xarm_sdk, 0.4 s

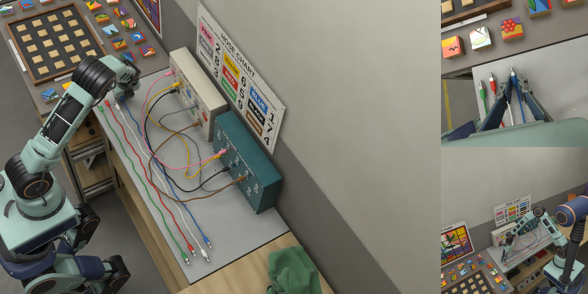R 475 306 25, 4 42 -91, 100 -9 0, 14. Base. Camera -12 -875 1543, 37 42 -83, 81 -58 6
arm.set_servo_cartesian([474.7, 306.5, 24.7, -179.9, -25.0, 84.6])
arm.set_gripper_position(89)
base.move(0.0, 0.0, 0.0)

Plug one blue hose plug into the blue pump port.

arm.set_servo_cartesian([470.2, 287.3, 94.6, -180.1, -25.2, 69.0])
arm.set_gripper_position(0)
